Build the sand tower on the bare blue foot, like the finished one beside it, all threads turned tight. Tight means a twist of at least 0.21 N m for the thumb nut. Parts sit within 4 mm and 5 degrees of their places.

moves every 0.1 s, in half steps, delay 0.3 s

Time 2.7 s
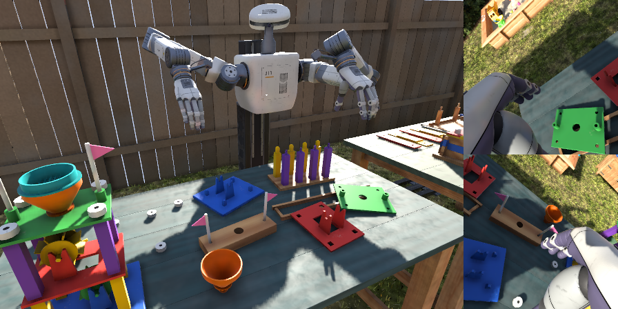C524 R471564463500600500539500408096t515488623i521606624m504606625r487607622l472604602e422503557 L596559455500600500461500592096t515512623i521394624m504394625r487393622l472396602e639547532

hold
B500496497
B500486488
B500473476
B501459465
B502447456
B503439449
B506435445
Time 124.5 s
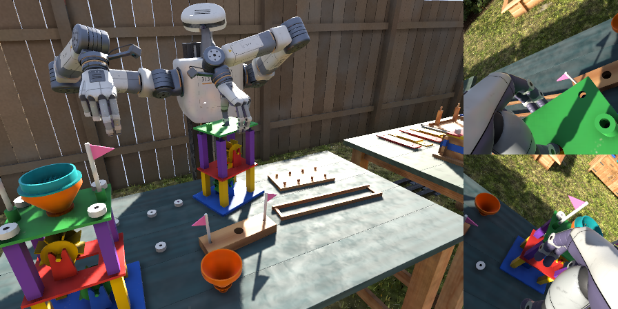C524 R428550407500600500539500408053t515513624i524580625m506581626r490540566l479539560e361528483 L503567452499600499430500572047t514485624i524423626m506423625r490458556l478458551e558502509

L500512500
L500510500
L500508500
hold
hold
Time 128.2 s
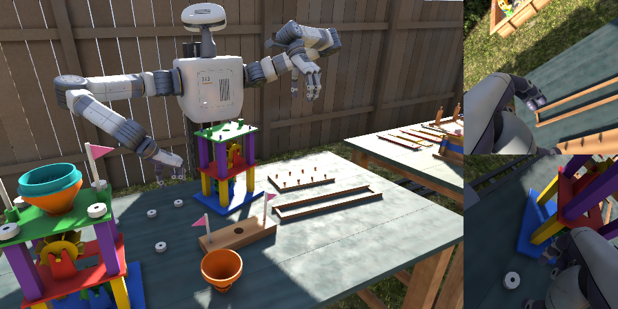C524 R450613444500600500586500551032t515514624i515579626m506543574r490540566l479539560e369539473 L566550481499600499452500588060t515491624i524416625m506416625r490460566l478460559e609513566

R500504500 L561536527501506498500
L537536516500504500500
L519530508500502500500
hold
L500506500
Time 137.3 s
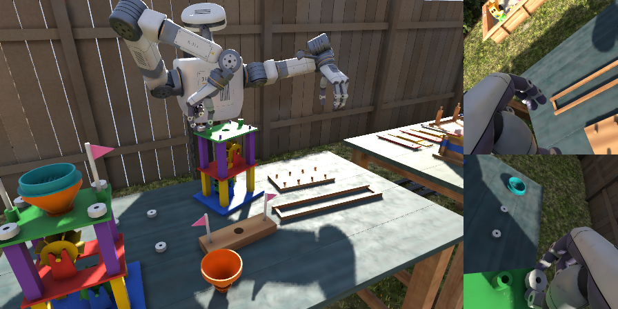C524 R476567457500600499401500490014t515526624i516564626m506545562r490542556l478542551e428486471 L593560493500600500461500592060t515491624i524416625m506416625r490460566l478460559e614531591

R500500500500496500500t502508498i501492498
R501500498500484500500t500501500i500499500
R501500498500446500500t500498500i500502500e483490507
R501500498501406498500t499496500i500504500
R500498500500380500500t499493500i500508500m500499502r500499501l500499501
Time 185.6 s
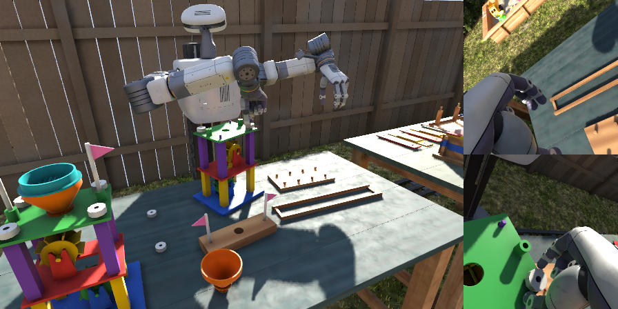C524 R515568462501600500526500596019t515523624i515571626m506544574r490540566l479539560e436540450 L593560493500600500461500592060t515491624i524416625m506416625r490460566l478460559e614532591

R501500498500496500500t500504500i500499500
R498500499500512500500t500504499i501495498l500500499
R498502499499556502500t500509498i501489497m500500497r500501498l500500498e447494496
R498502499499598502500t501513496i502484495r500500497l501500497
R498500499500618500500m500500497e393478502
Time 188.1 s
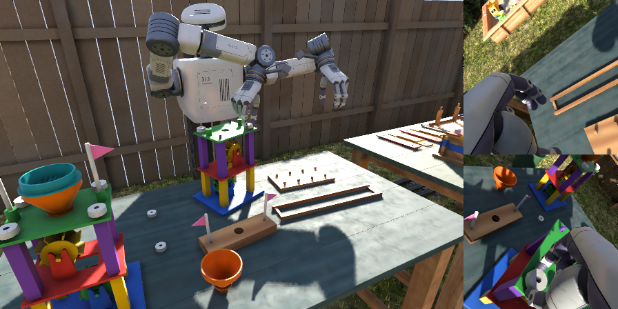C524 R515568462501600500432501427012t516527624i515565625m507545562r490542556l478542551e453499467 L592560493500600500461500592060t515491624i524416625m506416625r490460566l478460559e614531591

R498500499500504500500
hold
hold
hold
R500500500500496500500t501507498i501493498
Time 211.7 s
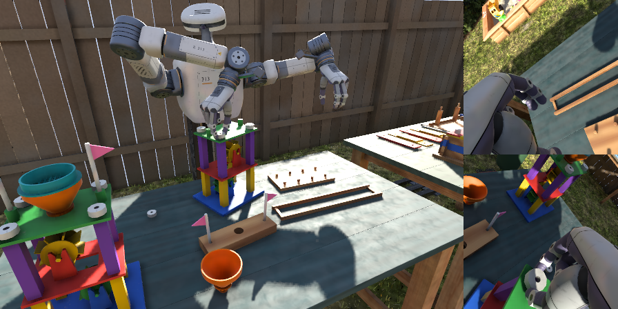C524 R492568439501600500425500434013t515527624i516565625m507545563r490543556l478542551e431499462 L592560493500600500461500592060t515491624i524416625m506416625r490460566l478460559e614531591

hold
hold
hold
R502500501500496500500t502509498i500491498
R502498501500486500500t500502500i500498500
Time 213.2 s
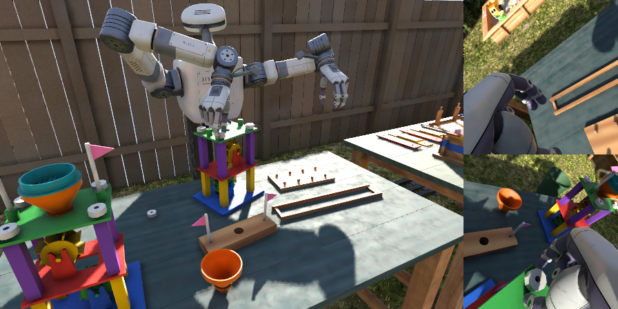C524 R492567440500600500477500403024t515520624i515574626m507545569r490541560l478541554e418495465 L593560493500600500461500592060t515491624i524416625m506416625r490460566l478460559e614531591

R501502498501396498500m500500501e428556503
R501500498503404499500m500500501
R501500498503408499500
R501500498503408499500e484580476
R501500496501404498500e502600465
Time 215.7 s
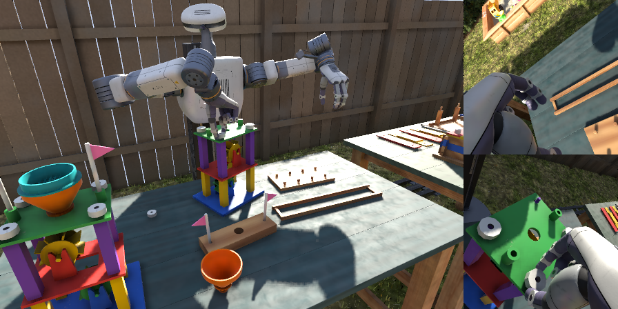C524 R492567440500600500549500587014t515526625i515567626m506543574r490541566l479539559e413537451 L592560493500600500461500592060t515491624i524416625m506416625r490460566l478460559e614531591

R500500500499618497500t502515496i501485495m500500497r500500497l501501498e419464538
R502500501501608498500t503515496m500500497r500500497l500500498
R500500500501604498500m500500497l500500498e465454527
R498500499501602498500t503515496i502486496m500500497r500500497l500500498
R500500500500602500500
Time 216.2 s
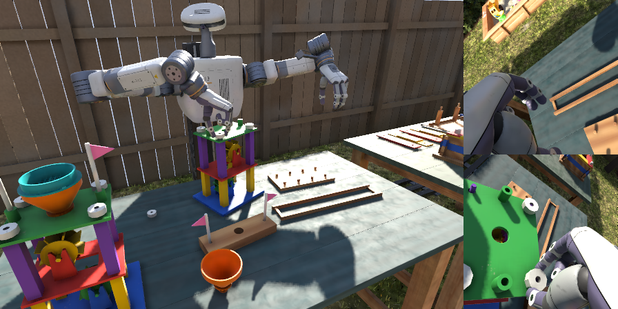C524 R492567440499600500598501518012t514528624i515565625m506544570r490541562l479540556e393532458 L592560493500600500461500592060t515491624i524416625m506416625r490460566l478460559e614531591

R502500501500604500500m500500497r500501497l500501498
R502500501500604500500e544446495
R500500500498610499500
R500500500500618500500m500501498r499501499l500501499e592440487
R502500501500626500500
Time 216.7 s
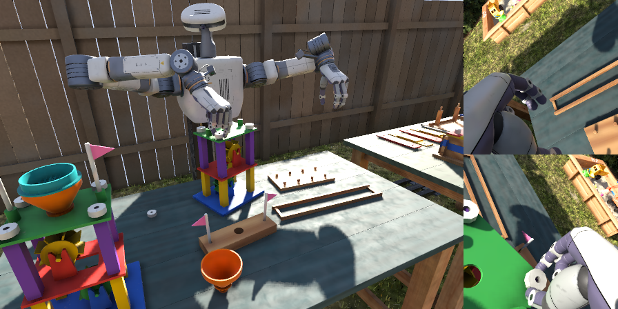C524 R492567440499600500578501437012t515528624i515565625m506544566r490541558l479540553e390522461 L592560493500600500461500592060t515491624i524416625m506416625r490460566l478460559e614531591

R503500499500630500500e623454488
R503502499499628502500r500501499e623460494
R500502500501628503500e625438516
R499500502502628501500e621426535
R499500502500628500500e612432543
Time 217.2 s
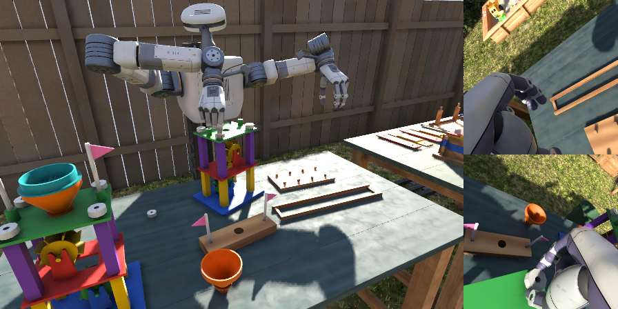C524 R492568440501600500491500400012t515528624i515565625m506545563r490542556l478542551e411510458 L592560493500600500461500592060t515491624i524416625m506416625r490460566l478460559e614531591

R500500500500598500500
R501500498500552500500
hold
Re505494506
hold
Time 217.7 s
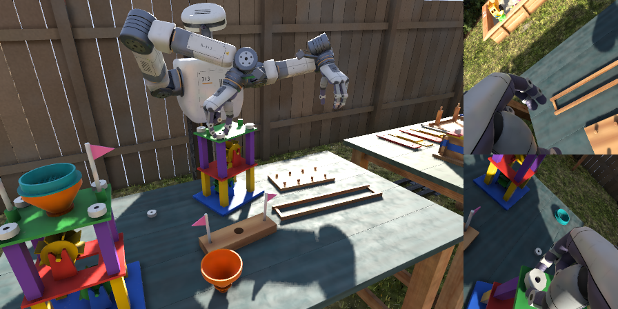C524 R492567440500600499410500456012t515528624i515565625m506545563r490543556l478542551e437496464 L593560493500600500461500592060t515491624i524416625m506416625r490460566l478460559e614531591

hold
hold
R500500500
Rt502511497i502489497
R499500502500496500500t500504499i500496499
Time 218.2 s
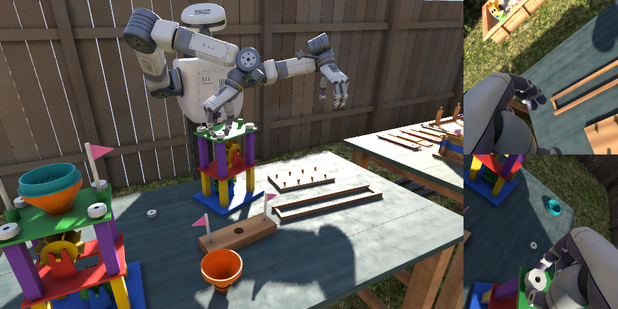C524 R492568440500600500408500462012t515528624i515565625m506545563r490543556l478542551e439496465 L593560493500600500461500592060t515491624i524416625m506416625r490460566l478460559e614531591

R500500500500486500500t500499500i500501500
R500500500500448500500t500497500i500503500
R500500500500408500500t500495500i500505500
R497500501500382500500t500493500i500507500m500499505r500500503l501498502e414492501
R497498501500376500500t500496500i500505500m500498507r500499504l500499503
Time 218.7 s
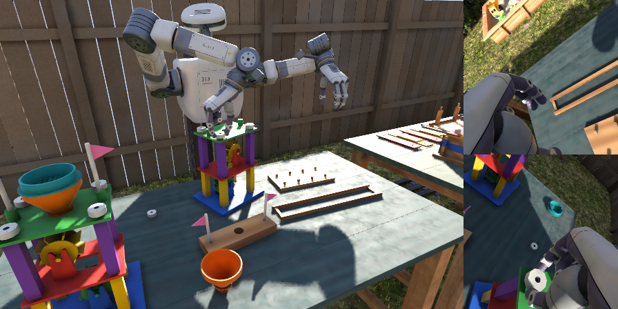C524 R492568440500600500409500459014t515527624i515566626m506545563r490543556l478542551e438496465 L593560493500600500461500592060t515491624i524416625m506416625r490460566l478460559e614531591

R500498500500378500500i500502500m500498507r500498507l501498506e389512501
R500500500500378500500m500500506r500499504
R500502500500378500500m500501504r500500504l500500503e378544502
R500500500500378500500t500501500m500501503r500500502l500500502
R500500500501386498500r500500502l500500502e402558505
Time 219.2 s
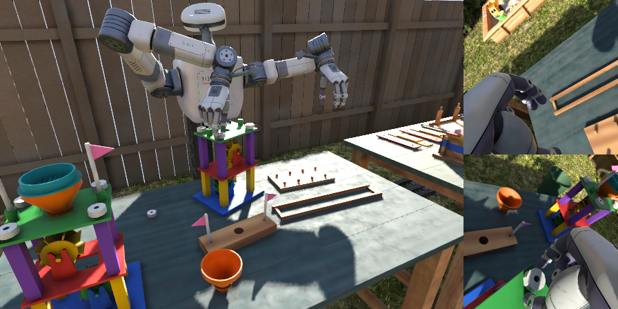C524 R492567440500600500476500403023t515520624i515573626m506543569r490541560l478540555e418495465 L592560493500600500461500592060t515491624i524416625m506416625r490460566l478460559e614531591

R498500499501394498500r500500502
R499500497501402498500
R501500498501406498500r500499501
R501502498501408498500e481576480
R501502498500406500500e499592468
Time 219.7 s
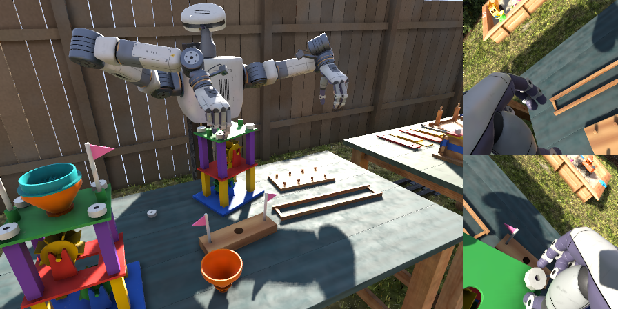C524 R492568440499600500568500426022t515521624i515573626m507543574r490541565l478539559e393508465 L592560493500600500461500592060t515491624i524416625m506416625r490460566l478460559e614531591

R501502498500400500500e521604460
R501502498500394500500
R500502500500386500500
R500498500500378500500
R502500501500374500500
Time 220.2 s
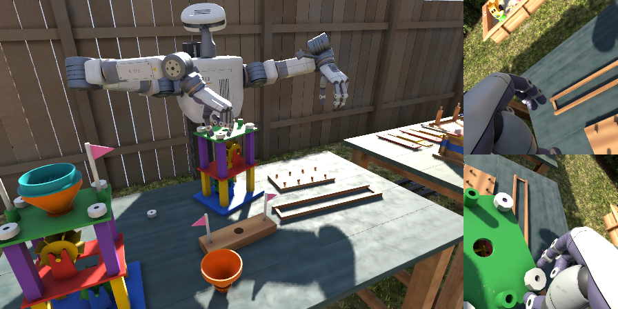C524 R492567440500600500600500497022t515521624i515573626m507543574r490540566l478539559e390527460 L592560493500600500461500592060t515491624i524416625m506416625r490460566l478460559e614531591

R502500501500396500500
R502500501500440500500e554500487
hold
hold
hold
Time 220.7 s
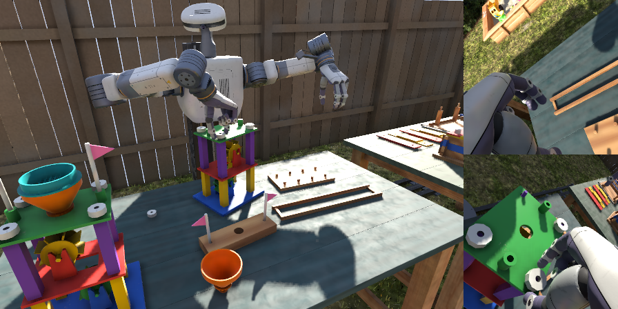C524 R492568440501600500560499580022t515521624i515573626m507543574r490540566l478539559e409536452 L593560493500600500461500592060t515491624i524416625m506416625r490460566l478460559e614531591

R501502498499498502500t500504500i500495500
Ri500494500
R501500498500496500500t500504500i500494500
R498500499500496500500t500504500i500494500
R498500499500494500500i500499500
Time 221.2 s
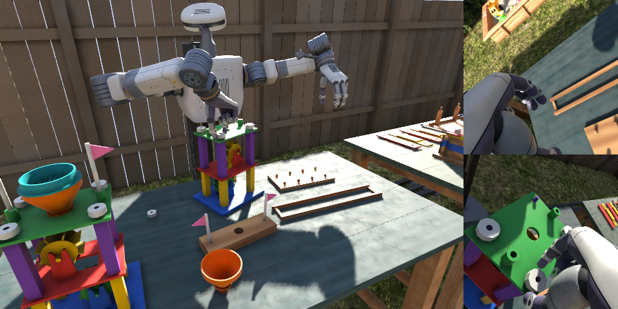C524 R492567440500600500552500586021t515522624i515572626m507543574r490540566l478539559e412535451 L592560493500600500461500592060t515491624i524416625m506416625r490460566l478460559e614531591

R501500498500502500500t500501500
R501502498500546500500t500504499i501492498
R500502500500594500500t501509498i502486497m500500497r500500497l501500498e416490522
R496500501500622500500t501513496i502483495
R496500499500624500500m500500497r500500497l501500497
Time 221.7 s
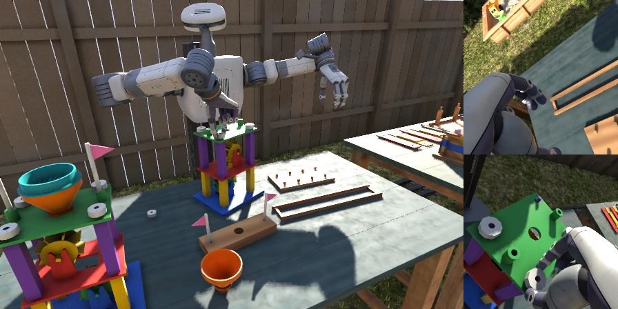C524 R492567440500600500549500587014t515526624i515568626m507543574r490540566l478539559e413535451 L592560493500600500461500592060t515491624i524416625m506416625r490460566l478460559e614531591

R500500500499618497500t502514496m500500497r500500497e424462537
R502500501499608497500m500500497r500500497l500500498
R500498500499602497500i502486496m500500497r500500497l500500498
R498500499501600498500
R500500500500600500500m500500497r500501497l500501498e503456509
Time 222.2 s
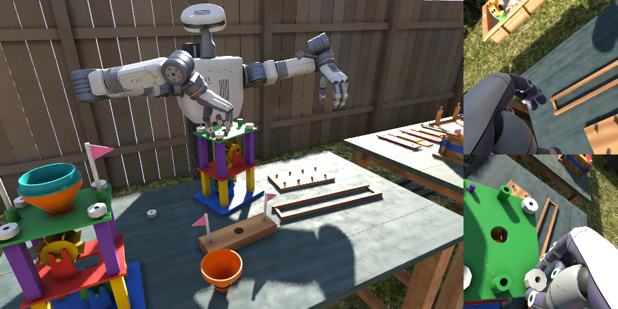C524 R492568439499600500599501516013t515526624i515565625m507544570r490540562l479539556e393531458 L592560493500600500461500592060t515491624i524416625m506416625r490460566l478460559e614531591

R500500500500602500500
R502500501500606500500m500500497r500501498l500501498e547438498
R500500500500610500500
R500500500500620500500m500501498r500501498l500501498e594436487
R503500499500628500500
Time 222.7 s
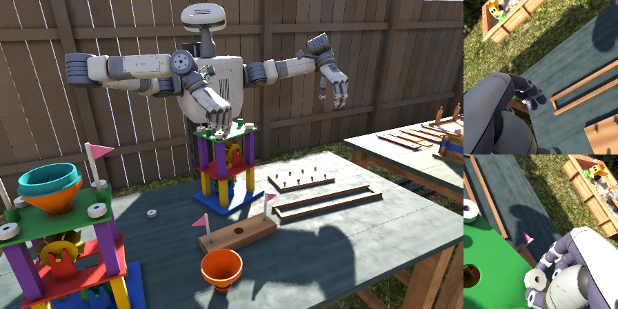C524 R492568440500600500578500437013t515527624i515565625m507544566r490541558l478540553e390521462 L592560493500600500461500592060t515491624i524416625m506416625r490460566l478460559e614531591

R503500499500632500500e628454487
R502500501500632500500r499502499e627462495
R500500500501632503500e626450514
R500500500501632503500e624438532
R500500500502634501500e616444538
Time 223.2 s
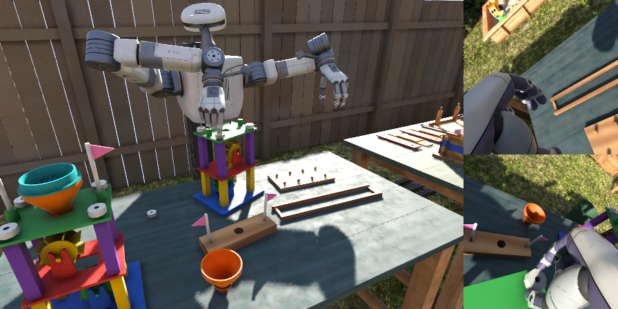C524 R492568439501600500489500401013t515527624i515565625m507545563r490542556l478542551e412508459 L592560493500600500461500592060t515491624i524416625m506416625r490460566l478460559e614531591

R502498501500618500500e592464533
R502498501500574500500
R500500500500528500500
hold
R497498501500500500500
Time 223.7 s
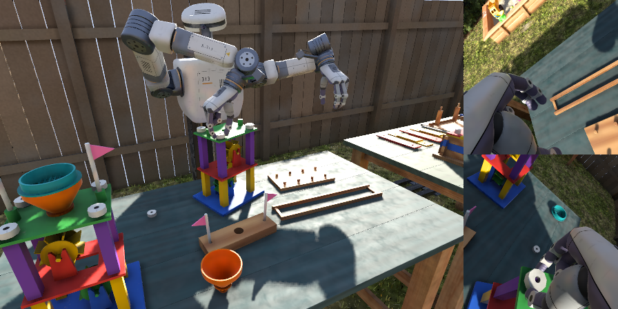C524 R492568439500600500407500463013t515527624i515565625m507545563r490543555l478542551e439496465 L593560493500600500461500592060t515491624i524416625m506416625r490460566l478460559e614531591

hold
R502500501t501509498i501491498
R502500501500496500500t500502500i500498500
R500498500500478500500t500498500i500501500
R499498502500440500500t500496500i500503500e469484505
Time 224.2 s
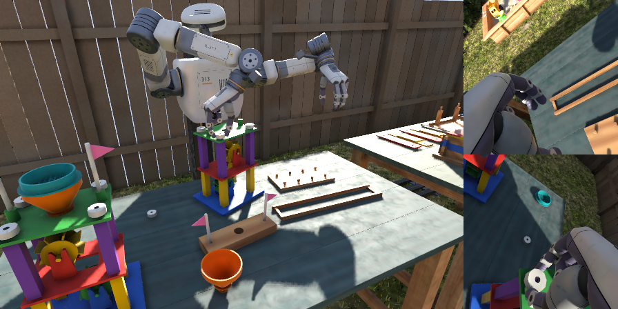C524 R492568440500600500403500475013t515527624i515565625m507545563r490543555l478542551e441496466 L592560493500600500461500592060t515491624i524416625m506416625r490460566l478460559e614531591

R499500502500404500500t500495500i500507500m500500501r500499501l500500501
R499500502500382500500t500495500m500499505r500498504l500499504e421482505
R499500502500378500500t500498500m500500506l500499503
R500498500500378500500m499500506r500499506l501498505
R500500500500380500500m499500506l500500503e384522498
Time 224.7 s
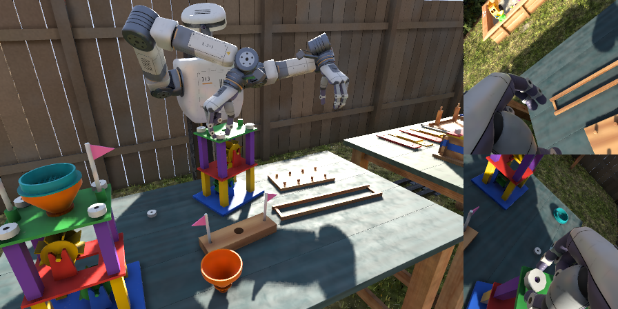C524 R492568440500600500418500443019t515523624i515569626m507545563r490543556l478542551e436493466 L593560493500600500461500592060t515491624i524416625m506416625r490460566l478460559e614531591

R498500499500380500500m500499505l500500503
R500500500500380500500r500500502l500500502e380546503
R498500499501384498500m500500502r500500502
R498502499501388498500r500500502l501500501
R498502499501398498500r500500502l501500501e430556502
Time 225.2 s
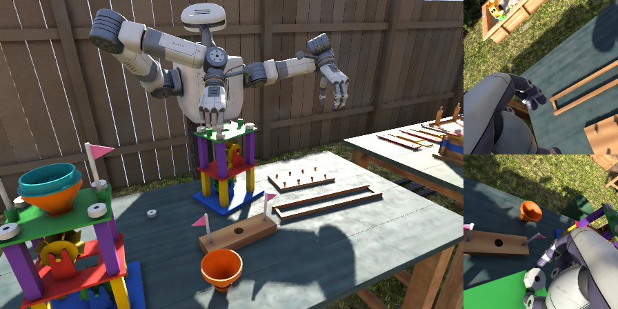C524 R492568440500600500506500400023t515521624i515574626m506543572r490541563l478540557e410496466 L592560493500600500461500592060t515491624i524416625m506416625r490460566l478460559e614531591

R501500498500406500500
R503500499502410501500r500499501e471564485
R503500499502408501500l500499501e484594470
R499502496503406499500e501608463
R497502495501400498500e524598462
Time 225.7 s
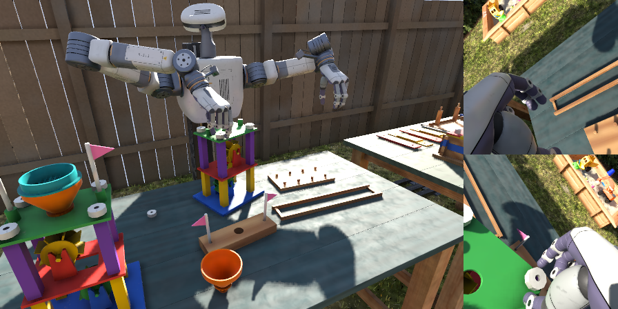C524 R492568440500600499582500443022t515521624i515574626m506543574r490541566l479540559e390509466 L592560493500600500461500592060t515491624i524416625m506416625r490460566l478460559e614531591

R498502499500392500500
R501500503500384500500
R504500501500380500500
R503502499500378500500e602514467
R502502501500378500500e608494475
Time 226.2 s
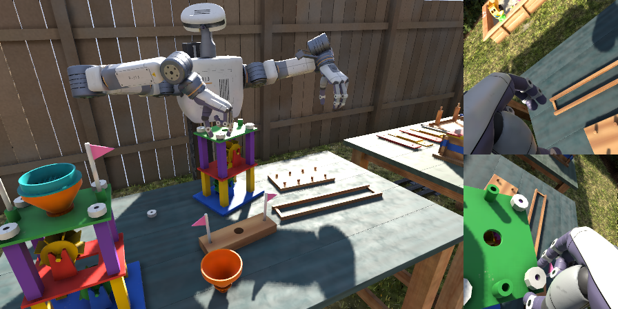C524 R491568440500600500598500520022t515521624i515574626m506543574r490540566l478539560e393531458 L592560493500600500461500592060t515491624i524416625m506416625r490460566l478460559e614531591

R500500500499406502500
R502498501499450502500
hold
R498500499
hold
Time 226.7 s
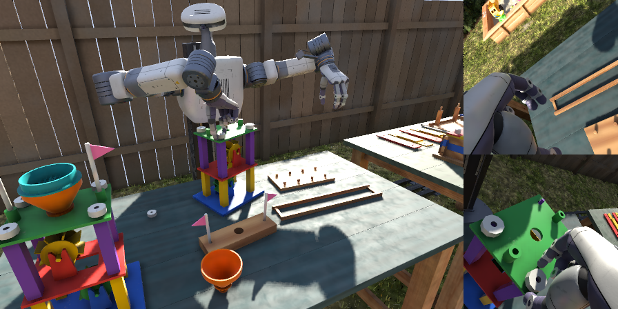C524 R492568440501600501539499592022t515521624i515574626m506543574r490540566l478539560e415533451 L592560493500600500461500592060t515491624i524416625m506416625r490460566l478460559e614531591

hold
Ri500497499
R500500500498498499500t500504500i500493499
R500500500498496499500i500494500
R500500500500496500500
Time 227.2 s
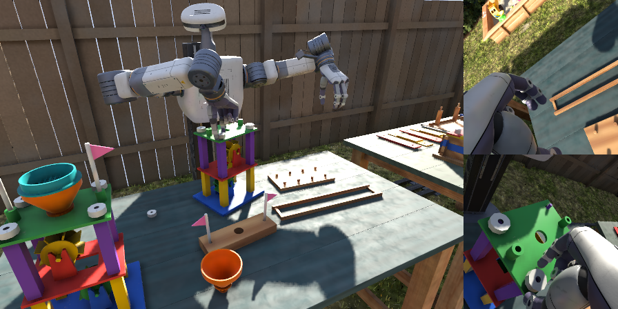C524 R492568440500600500533500594022t515521624i515574626m506543574r490540566l478539560e417533451 L592560493500600500461500592060t515491624i524416625m506416625r490460566l478460559e614531591

R502500501500496500500t500503500i500495500
R502500501500496500500t500503501i500494500
R500500500500502500500i501494500
R500500500500542500500t500501500i501497499e463494505
R498502499500586500500t500507498i501492497m500500498r500501498l501500498
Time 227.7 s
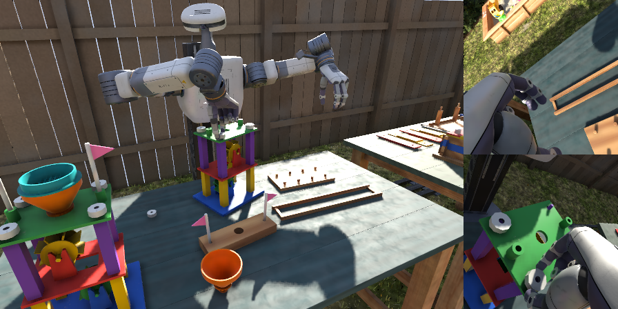C524 R492568440500600500531500595015t515525624i515567626m506543574r490540566l478539560e418533451 L592560493500600500461500592060t515491624i524416625m506416625r490460566l478460559e614531591

R498502499500616500500t501513496i501488496m500500497r500500497e392492525
R496500499500622500500t502515496i501487496m500500497r500500497l501501497
R498500499501622498500t503515496i502486496m500500497r500500497e403478537
R500500500501620498500m500500497r500500497l501501497
R500500500501610498500m500500497r500500497e438454537
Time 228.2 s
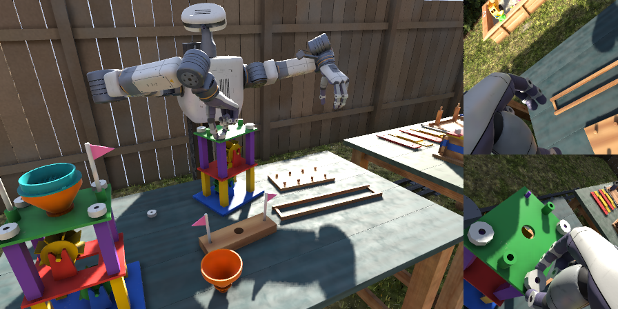C524 R492568440499600499569501573013t514526624i515564625m506544573r490540564l479539558e406532453 L592560493500600500461500592060t515491624i524416625m506416625r490460566l478460559e614531591

R500500500499600497500m500500497r500500497l500500498
R500500500498596499500m500500497r500501497l500500498
R501500503500594500500e497450516
R502500501500596500500m500500497r500501498l500501498
R500500500500598500500e537442503
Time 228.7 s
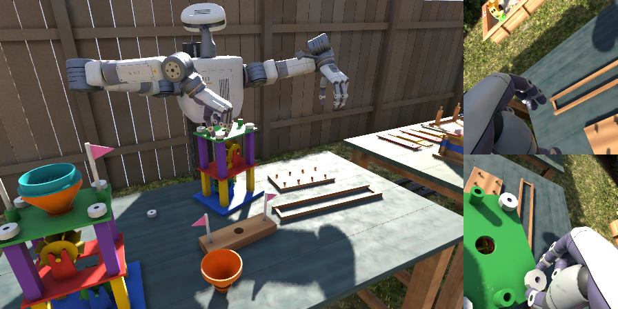C524 R492568440499600500599501486012t515527624i515564625m506544568r490540560l479540555e389524461 L592560493500600500461500592060t515491624i524416625m506416625r490460566l478460559e614531591

R500500500500602500500e557438499
R500500500500608500500m500501498r500501499l500501499
R502500501500616500500e601442491
R502500501500622500500
R502500501500624500500t503514497r499501499e623458496
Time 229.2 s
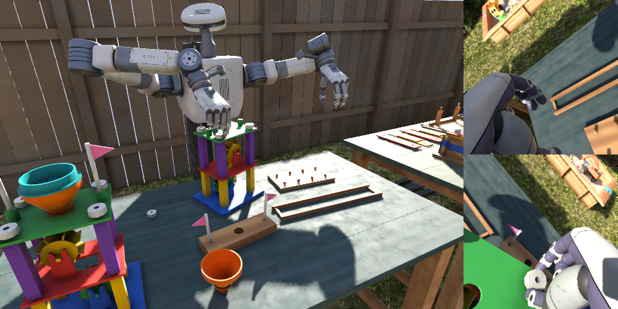C524 R492568440500600500559500419012t515527624i515564625m506544564r490541557l478541552e394511463 L592560493500600500461500592060t515491624i524416625m506416625r490460566l478460559e614531591

R502500501500624500500
R500500500500622500500e613484499
R500500500502624501500e608480510
R499500502502624501500e602472523
R501498503502602501500e581476523
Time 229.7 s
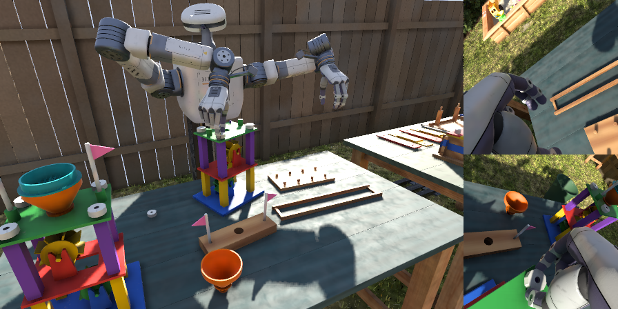C524 R492568440501600499464500407013t515527624i515564625m506545563r490543556l478542551e420500462 L592560493500600500461500592060t515491624i524416625m506416625r490460566l478460559e614531591

R502498501500560500500
R500498500500504500500
R498498499500448500500
R499498502502414501500
R499498502500406500500e438486504
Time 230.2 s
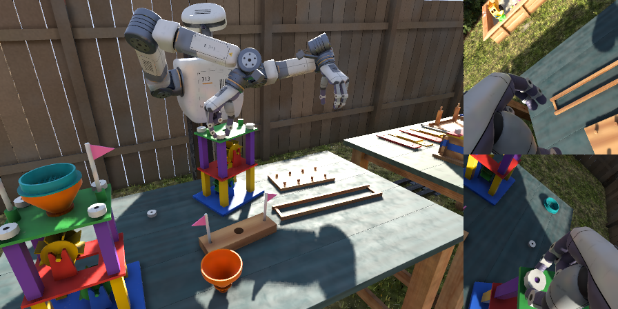C524 R492568440500600500406500467013t515527624i515564625m506545563r490543556l478542551e440496465 L593560493500600500461500592060t515491624i524416625m506416625r490460566l478460559e614531591

R500498500500430500500
R500498500500478500500
R502498501500514500500t498514496
hold
hold
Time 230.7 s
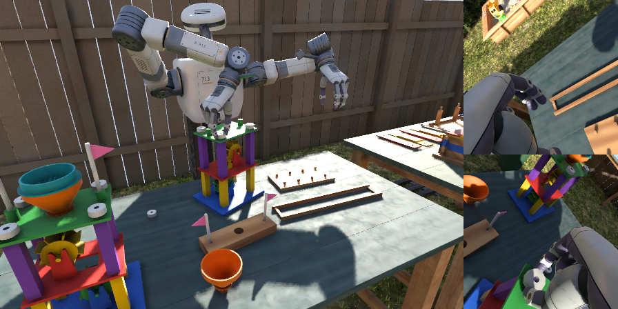C524 R492568440500600500437500422012t518527625i515564625m506545563r490543556l478542551e430494465 L592560493500600500461500592060t515491624i524416625m506416625r490460566l478460559e614531591

hold
hold
R500500500
hold
Rt500511497i501488497
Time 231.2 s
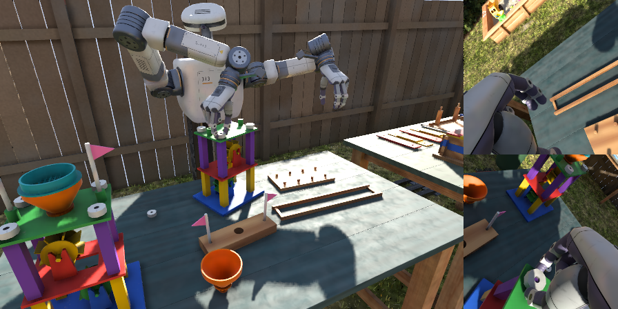C524 R492568440500600500433500426012t516527624i515565625m506545563r490543556l478542551e431494465 L592560493500600500461500592060t515491624i524416625m506416625r490460566l478460559e614531591

Rt500504499i501495499
R500496500t500499500i500501500
R500494500t500497500i500503500
R500488500t500495500i500505500
R498472499t499487500i500514500m500499505r500499504l500500502
R493454496500496500500t499490500i500512500m500499506l501498505
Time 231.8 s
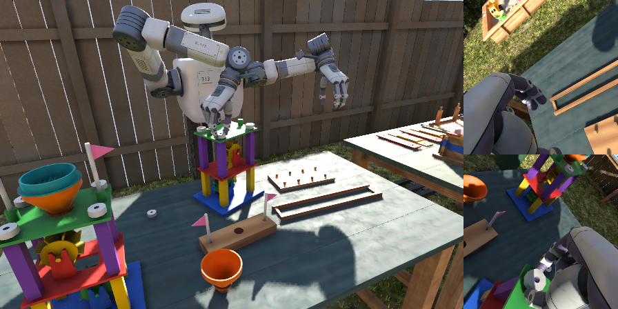C524 R492568440500600500433500426014t516526624i515566626m506545563r490543556l478542551e431494465 L592560493500600500461500592060t515491624i524416625m506416625r490460566l478460559e614531591

R469456480500484500500i500508500m500500506r501497504l500499503
R437472462500468500500m500500506r500499505l501498505e407496509
R402502451500454500500m500500505r500499505e366516507
R385530452500442500500m500500504r500501503e342540510
R382554463500434500500i500499500r500500502l500500502e328566516
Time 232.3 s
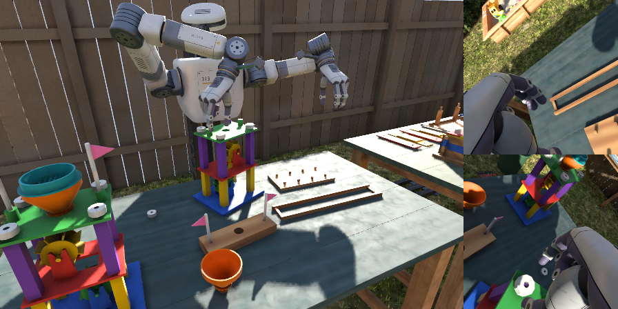C524 R490560439500600500436500423032t515515624i515580626m506544568r490541560l478540555e427492467 L593560493500600500461500592060t515491624i524416625m506416625r490460566l478460559e614531591

R388564476500430500500e324600521
R397572487500428500500r500500501e329630531
R401580495500428500500r500500501e340644551
R408588501500428500500e361640572
R415592505498430499500e383628587
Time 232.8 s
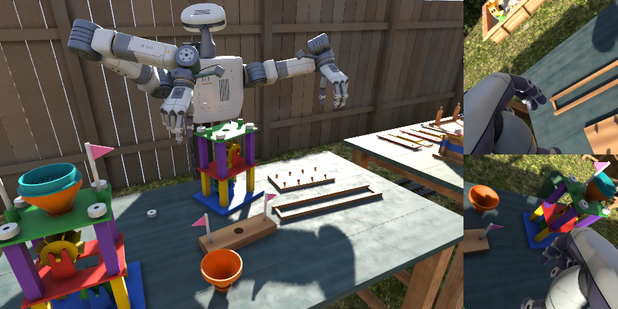C524 R465567429500600500479500402033t515514624i515579626m506544574r490540565l478539559e389503470 L592560493500600500461500592060t515491624i524416625m506416625r490460566l478460559e614531591

R422602509498428499500
R429610514500430500500
R441612513500436500500
R452612512500442500500
R470596510498454499500
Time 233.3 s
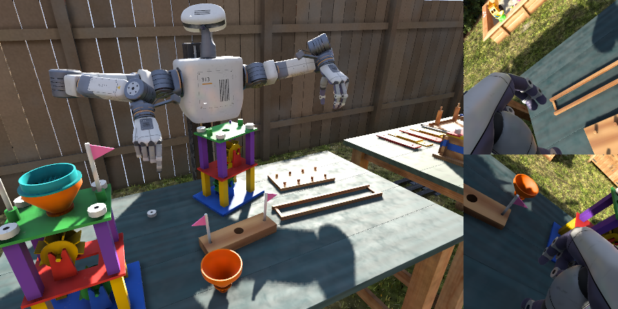C524 R443589429500600500538500408033t515514624i515579626m506544574r490540566l478539560e358535486 L592560493500600500461500592060t515491624i524416625m506416625r490460566l478460559e614531591

R481584507498464499500
R491564503500476500500
R496548501499482502500
R500526500
R500512500
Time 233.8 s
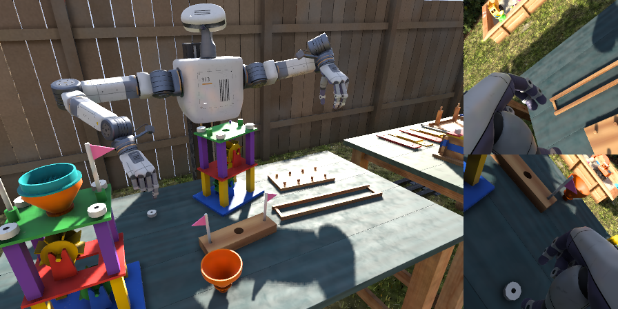C524 R433614431501600500574500433033t515514624i515579626m506544574r490540566l478539560e351544496 L592560493500600500461500592060t515491624i524416625m506416625r490460566l478460559e614531591

hold
hold
hold
R499516502t500505500i500494500
R499534502501498498500
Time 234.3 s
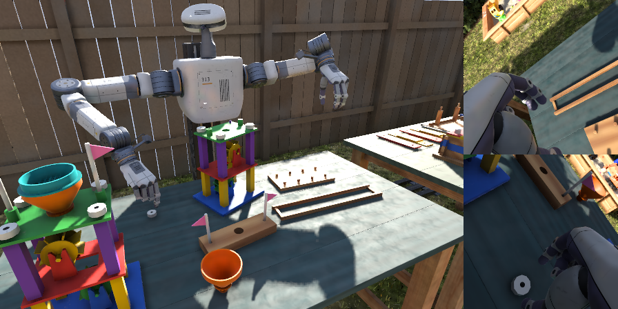C524 R432621432500600500579500439033t515514624i515579626m506544574r490540566l478539560e352544494 L592560493500600500461500592060t515491624i524416625m506416625r490460566l478460559e614531591

R499548502t500505500i500493500
R500546500t500504500i500493500e509508484 Le501500498
R500538500t500504500i500493500
R499526502t500504500i500493500
R500512500t500505500i500493500
Rt500505500i501493500
